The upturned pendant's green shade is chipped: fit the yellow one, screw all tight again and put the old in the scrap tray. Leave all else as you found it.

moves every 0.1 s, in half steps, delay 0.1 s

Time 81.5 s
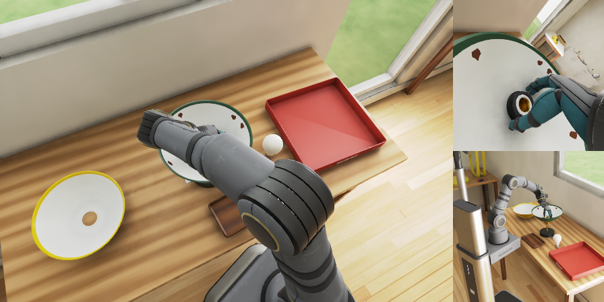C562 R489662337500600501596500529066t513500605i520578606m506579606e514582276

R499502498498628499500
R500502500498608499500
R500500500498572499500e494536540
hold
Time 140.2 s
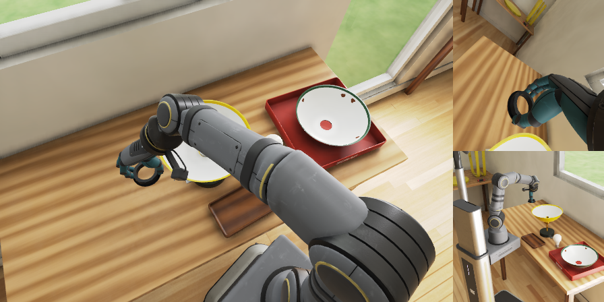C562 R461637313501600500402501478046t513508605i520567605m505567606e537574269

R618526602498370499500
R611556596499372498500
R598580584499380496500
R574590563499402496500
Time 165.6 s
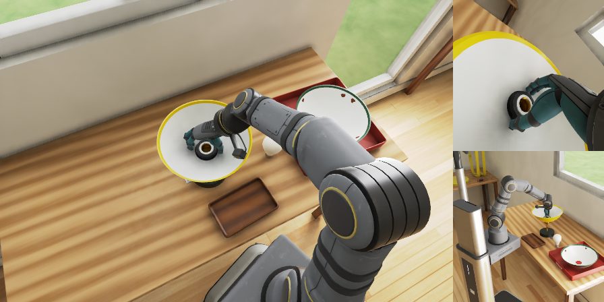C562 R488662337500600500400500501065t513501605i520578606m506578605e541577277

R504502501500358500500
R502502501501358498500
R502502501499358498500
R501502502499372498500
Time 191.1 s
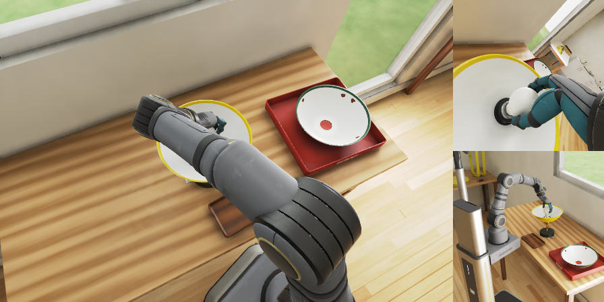C562 R489648337499600500591501541052t513507604i520571605m505571605e516579271

R502496501499632498500
R502496501499612498500
R502496501499576498500
R502496501498542499500
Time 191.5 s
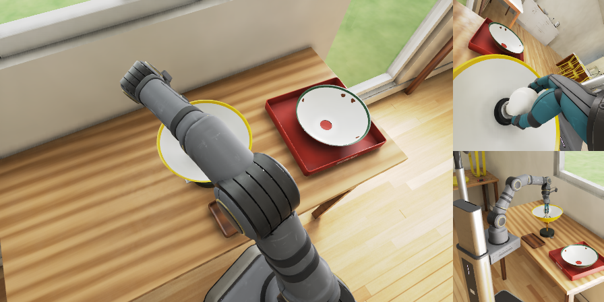C562 R488648337500600501595500469052t513507604i520572605m505571605e509588281

Rt500517499
hold
hold
hold
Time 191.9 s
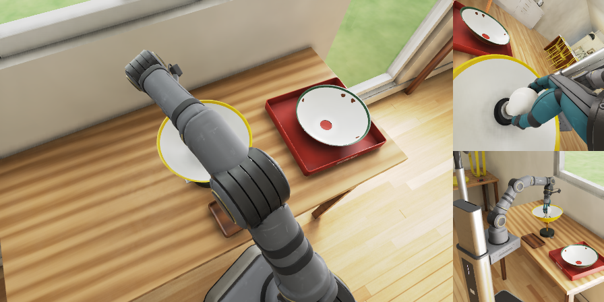C562 R488648337500600500591500458052t513507605i520571605m505571605e508590282

hold
R504496501
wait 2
Rt501517498m501492499
Rt500508500i500497500m500496500
Rt501500500i500501500m500501500
R504496499500496500500t500499500
R502496499500492500500t500499500i500502500m500502500
R502496501500478500500t500499500i500503500m500502500
R500498500500460500500t500498500i500504500m500504500
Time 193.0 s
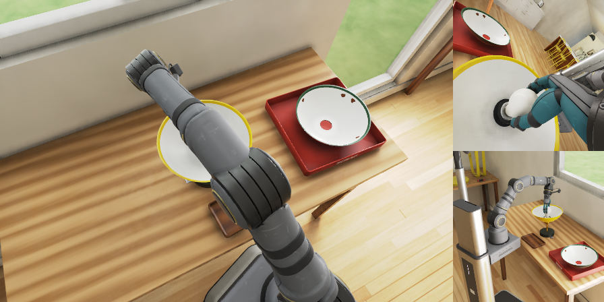C562 R489648337500600500592500461057t513503605i520573605m505573605e509589282

R500498500500424500500t500495500i500506500m500507500
R500500500500392500500t500494500i500505500
R500498500500368500500t500497500
R500498500500358500500
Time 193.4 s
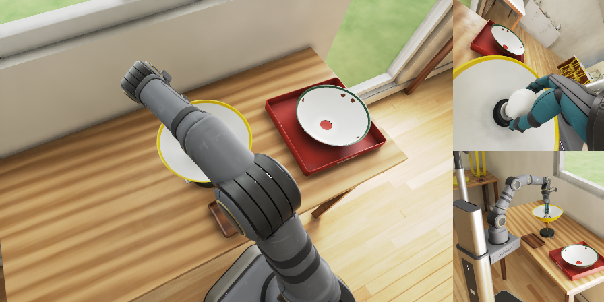C562 R489648337500600500600500505068t513498605i520579605m505579605e513581273

R500498500500356500500t500501500m501500500
R501500498502354501500
R501500498502356501500
R501500498502358501500
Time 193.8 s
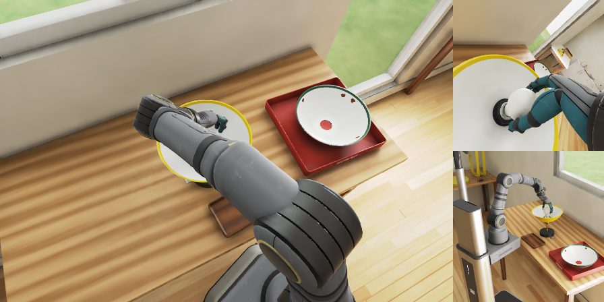C562 R489648337500600500563500577068t513499605i520579605m506580605e527572260

R500498500500370500500
R500498500500382500500
R499498502499394502500
R501498502499406502500
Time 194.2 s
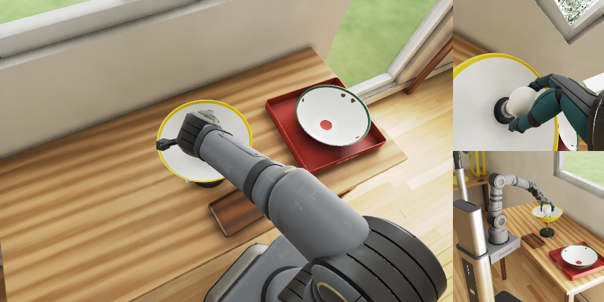C562 R489648336501600499493501600068t513499605i520579605m506580605e536570252

R503498505501414502500
R503498505501420502500
R501498504500416500500
R501498504500410500500
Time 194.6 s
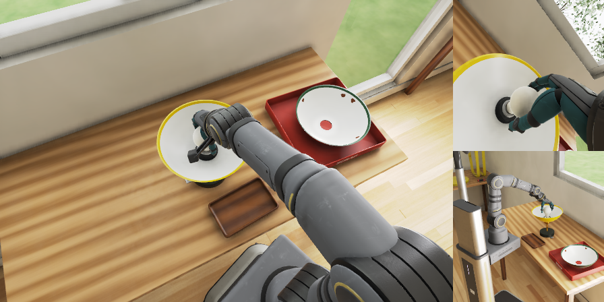C562 R489648336500600499446501584068t513499605i520579605m506580605e538570252

R497498503499402502500
R497498503501390504500
R497496503501374504500
R497498503501362502500
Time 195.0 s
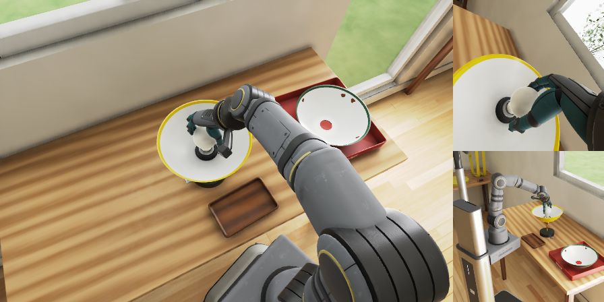C562 R489648336501600499409501541068t513499605i520579605m506580605e532572261

R499498504499356502500
R499502502499354502500
R500502500498354499500
R502502499498354499500
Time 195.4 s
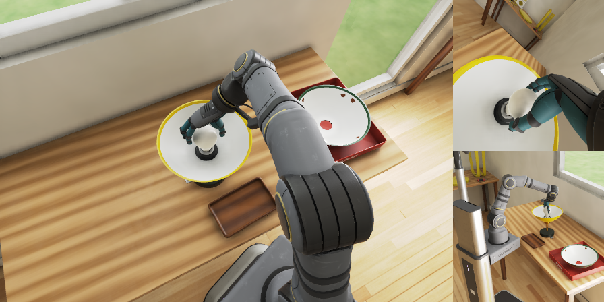C562 R489647337500600501408500461068t513499605i520579605m506580605e524580278

R502502501498356499500
R502500501498370499500
R500500500498392499500
R500500500499428498500
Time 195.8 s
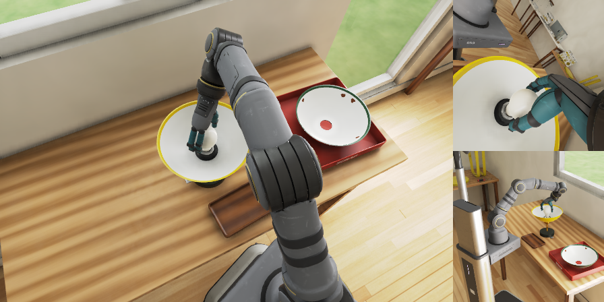C562 R489648337499600500465500406068t513499605i520579605m506580605e517590289

hold
R500500500500486500500
hold
R500500500500500500500
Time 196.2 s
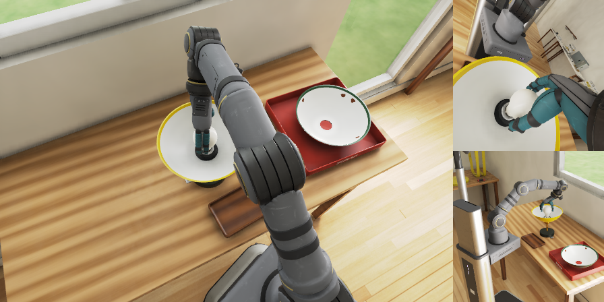C562 R489648337500600500488500401068t513499605i520579605m506580605e516592291

hold
hold
Rt500504500i500496500m500496500
R500498500500504500500t500509500i500491500m500491500
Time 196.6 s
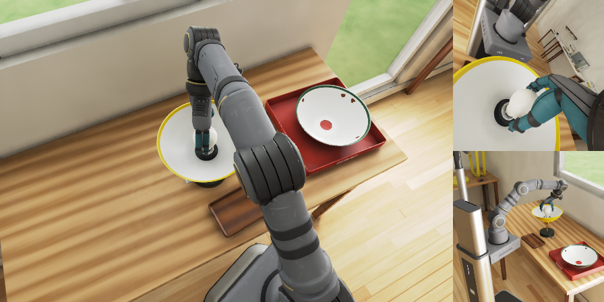C562 R489648337500600500488500401067t513499605i520579605m506579605e516593291

R500498500500518500500t500512500i500488500m500488500
R500500500500538500500t500511500i500490500m500490500
R502500501500576500500t500504500i500499500m500499499e517468474
R502500501500610500500t501510500i499498500m499497499
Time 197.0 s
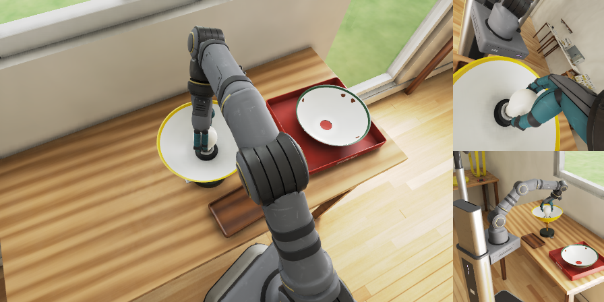C562 R489648337500600500469500405053t512505605i520571605m506572606e517590289

R501500502500634500500t502517499i499495500m499494499
R499500502500642500500t502516499
R500498500500644500500t501517499i500491500m500490499
R500498500502644501500i499490499
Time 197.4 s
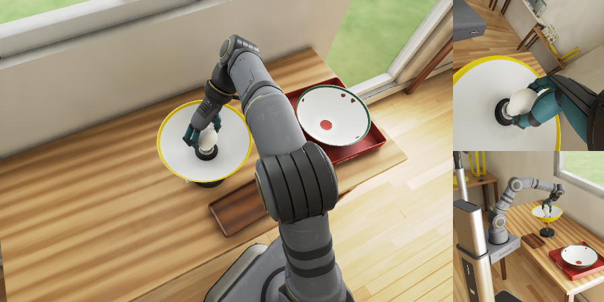C562 R489648337501600500411500455052t513507605i520572605m505572605e524580278

R502500501502646501500t500516498
R502500501502644501500
R503500503499634502500
R503500503500620500500
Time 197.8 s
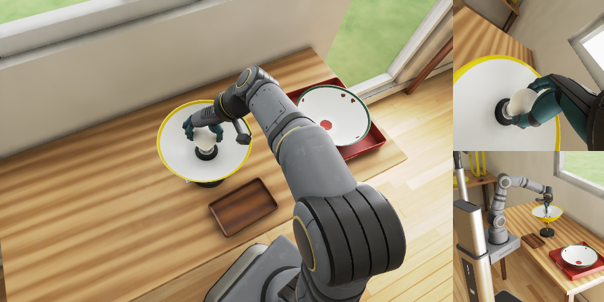C562 R489648337500600500407500536052t513508605i520572605m506572605e533572260

R503500503500608500500
R501500502502596499500
R501500502502586499500
R502500501502580499500
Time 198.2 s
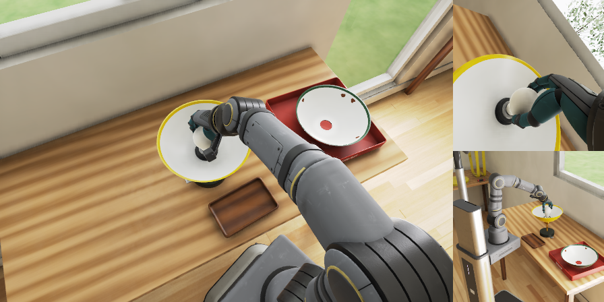C562 R489648337500600499448501585052t514508604i520572605m506573605e538570253

R501500502501582498500
R501500502501588498500
R503498503502592499500
R503500503502604499500
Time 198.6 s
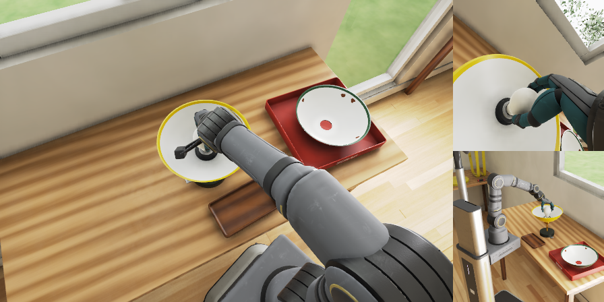C562 R488648337499600499488501599052t514508604i520572605m506573605e536570252

R503500503501622496500
R503500503501636496500
R503500503501644496500
R503500503501646498500
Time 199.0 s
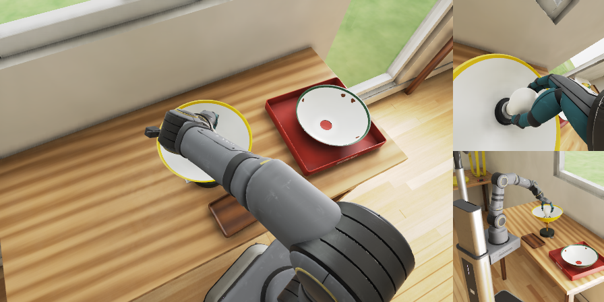C562 R488648337499600500558500582052t514507604i520571605m506572605e526573260

R504500501501646498500t498516499i499491500
R502500501499646498500
R502500501499644498500
R500500500498630499500t498518498m500493498
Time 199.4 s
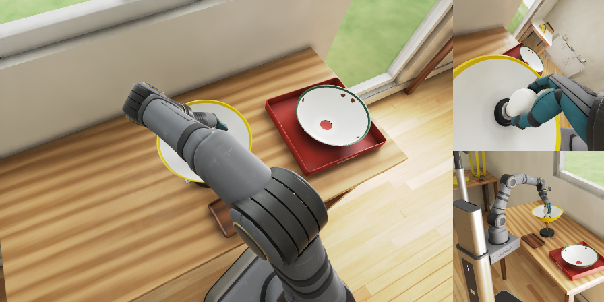C562 R489649337500600500600500510052t513506605i520570605m506571605e512582274

R501500498500610500500
R501500498500574500500
R501500498500540500500
hold
